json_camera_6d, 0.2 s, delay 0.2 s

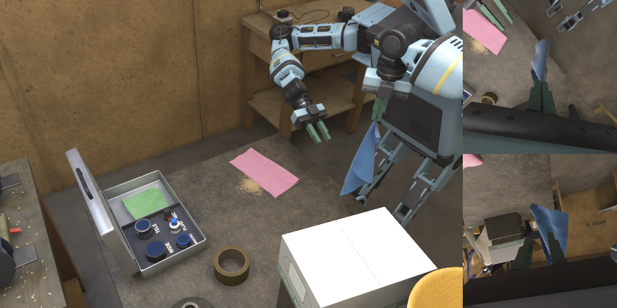R 301 -49 1229, 38 83 -40, 91 -27 31, 28. L 389 -103 996, 0 76 65, 93 24 -29, 1. Base. Camera 930, 0 -76 -65
{"right": {"position": [0.301, -0.049, 1.229], "rotation": [-0.149, 0.482, 0.863, 0.912, -0.270, 0.309], "gripper": 0.028}, "left": {"position": [0.389, -0.103, 0.996], "rotation": [0.379, -0.602, 0.703, 0.925, 0.244, -0.290], "gripper": 0.001}, "base": [0.000, 0.000, 0.000]}

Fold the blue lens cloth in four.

{"right": {"position": [0.298, -0.047, 1.218], "rotation": [-0.148, 0.497, 0.855, 0.901, -0.289, 0.324], "gripper": 0.022}, "left": {"position": [0.389, -0.103, 0.996], "rotation": [0.380, -0.601, 0.703, 0.925, 0.245, -0.290], "gripper": 0.003}, "base": [0.000, 0.000, 0.000]}
